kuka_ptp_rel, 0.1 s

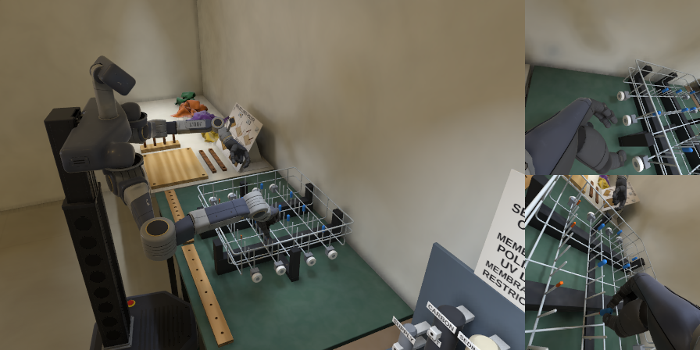R joints 67 80 -87 81 111 -61 -69, 541 -289 157, 24 -1 -97, 33 94 7, 0, tips 15 35 124, 16 56 126, 7 45 63, -10 42 56, -22 42 51. L joints 69 71 -84 76 113 -62 32, 537 250 172, -16 -87 -47, -90 -6 43, 46, tips 14 -16 124, 23 -77 125, 6 -78 125, -10 -40 66, -22 -39 59. Torso joints 575. Base. Camera 264 -1349 986, 21 85 -48, 97 -23 0

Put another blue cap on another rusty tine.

R: PTP_REL {A1 0.01, A2 -0.11, A3 -0.05, A4 0.00, A5 -0.08, A6 0.06, A7 -0.05}
R: GRIP(0.0)
R: SET_thumb({thumb_x 1.1, thumb_y 0.8, thumb_z 0.4})
R: SET_index({index_x -0.7, index_y 1.1, index_z 0.8})
R: SET_ring({ring_x -0.9, ring_y 1.3, ring_z -1.0})
L: GRIP(46.1)
